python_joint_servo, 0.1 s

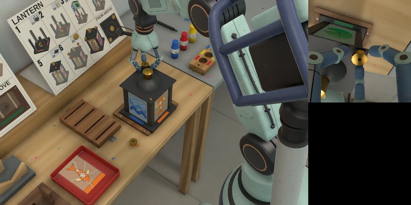R joints 35 24 91 6 57 84, 420 -294 169, 0 0 -100, -52 -85 0, 38, tips 0 -27 147, 23 13 146, -23 13 146. Torso joints 235. Base. Camera 59 656 1099, 22 -63 -74, -94 -33 0
arm.servo_j([0.605, 0.418, 1.588, 0.108, 0.999, 1.466])
arm.gripper.move(0.038)
arm.move_thumb(0.000, -0.027, 0.147)
arm.move_index(0.023, 0.013, 0.146)
arm.move_middle(-0.023, 0.013, 0.146)
torso.move(0.235)
base.move(0.000, 0.000, 0.000)

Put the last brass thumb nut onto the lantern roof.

arm.servo_j([0.606, 0.410, 1.582, 0.107, 1.013, 1.467])
arm.move_thumb(0.000, -0.028, 0.147)
